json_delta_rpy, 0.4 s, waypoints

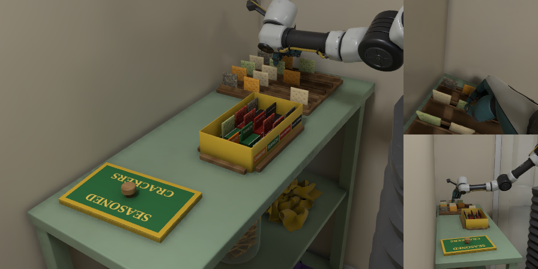R 463 -679 65, 29 -17 -94, -36 -93 6, 0, tips 15 38 124, 16 53 125, 6 43 70, -10 40 62, -21 39 56. Base. Camera 186 629 589, 33 -80 -50, -93 -35 -5

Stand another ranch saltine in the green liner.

{"arm": {"position": {"x": -2.0, "y": 14.8, "z": 56.0}, "rotation": {"roll": 0.0, "pitch": 0.5, "yaw": 5.3}, "thumb": {"thumb_x": 1.7, "thumb_y": 11.4, "thumb_z": -3.9}, "index": {"index_x": 1.9, "index_y": -10.2, "index_z": -4.3}, "middle": {"middle_x": 0.0, "middle_y": 0.1, "middle_z": -5.0}, "ring": {"ring_x": 0.1, "ring_y": 1.0, "ring_z": -4.7}, "little": {"little_x": -0.1, "little_y": 0.6, "little_z": -3.3}}, "base": {"forward": -0.3, "left": -0.2, "turn_left": 0.0}}
